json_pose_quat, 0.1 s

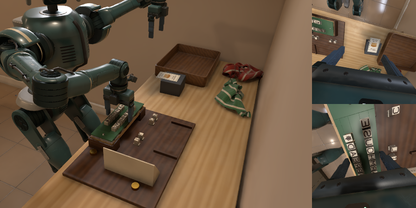R 355 -76 92, -1 1 -100, 100 0 -1, 90. L 356 278 334, 0 0 -100, 0 100 0, 110. Base. Camera 781 -811 715, -29 78 -55, 92 38 6
{"right": {"position": [0.355, -0.076, 0.092], "rotation": [0.008, -0.708, -0.706, 0.001], "gripper": 0.090}, "left": {"position": [0.356, 0.278, 0.334], "rotation": [0.000, 0.000, -1.000, 0.000], "gripper": 0.110}, "base": [0.000, 0.000, 0.000]}

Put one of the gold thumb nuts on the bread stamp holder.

{"right": {"position": [0.352, -0.104, 0.113], "rotation": [0.017, -0.701, -0.712, -0.010], "gripper": 0.050}}
